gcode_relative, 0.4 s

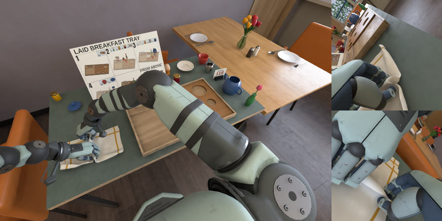R 526 145 11, 1 -1 -100, 21 98 -1, 0, tips 14 38 100, 17 50 104, 4 51 104, -11 51 103. L 432 157 11, 1 0 -100, -9 100 0, 0, tips 14 -38 99, 18 -52 103, 4 -51 104, -10 -52 102. Base. Head -26 53. Camera 120 -32 604, 54 -27 -80, -44 -90 0

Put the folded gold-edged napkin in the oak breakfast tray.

T1 G91 G1 X0.2 Y0.7 Z8.4
T1 M100 (thumb) 0.0 2.8 -0.5
T1 M100 (index) 0.1 -2.6 -0.3
T1 M100 (middle) 0.0 -2.3 -0.6
T1 M100 (ring) 0.0 -1.7 0.1
T2 G91 G1 X0.0 Y0.1 Z8.5 A0.0 B0.0 C0.0 S0.0
T2 M100 (thumb) -0.2 -3.9 -1.2
T2 M100 (index) 0.4 2.7 -0.8
T2 M100 (middle) -0.1 3.3 -0.6
T2 M100 (ring) 0.0 3.7 0.2
